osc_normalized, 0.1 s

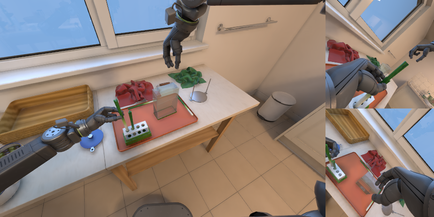R 522 -58 335, -21 -13 -97, 83 51 -25, 21, tips 13 23 105, 20 56 105, 6 56 106, -8 34 56, -18 33 50. L 431 146 185, -6 -100 -2, -100 6 2, 7, tips 13 -29 104, 20 -48 106, 5 -48 105, -8 -36 47, -18 -35 43. Base. Head -3 47. Camera 133 -3 533, 68 -3 -73, -5 -100 0

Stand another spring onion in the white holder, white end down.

[0.000, 0.000, 0.000, 0.000, 0.000, 0.000, 0.48, 0.000, 0.000, 0.000, 0.000, 0.000, 0.000, 0.000, 0.000, 0.000, 0.000, 0.000, 0.000, 0.000, 0.000, 0.000, 0.000, 0.000, -0.063, 0.000, 0.000, 0.000, 1.00, 0.000, 0.000, 0.000, 0.000, 0.000, 0.000, 0.000, 0.000, 0.000, 0.000, 0.000, 0.000, 0.000, 0.000, 0.000, 0.000, 0.000, 0.000, 0.000, 0.000]
